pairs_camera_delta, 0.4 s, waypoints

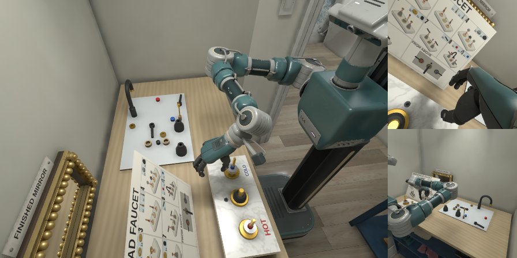R 62 136 655, 1 68 73, -99 12 -9, 55, tips 15 11 125, 24 82 125, 6 82 125, -10 41 66, -21 40 59. Base. Camera 717, -2 -67 -74

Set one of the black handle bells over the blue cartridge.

position x=-85 y=-85 z=+93 rotation rx=+0.2 ry=+0.0 rz=+0.0 grip=+1 thumb thumb_x=+0 thumb_y=+0 thumb_z=+0 index index_x=+1 index_y=+0 index_z=+0 middle middle_x=+0 middle_y=+0 middle_z=+0 ring ring_x=+0 ring_y=+0 ring_z=-1 little little_x=+0 little_y=+0 little_z=+0 | base forward=+0 left=+0 turn_left=+0.0
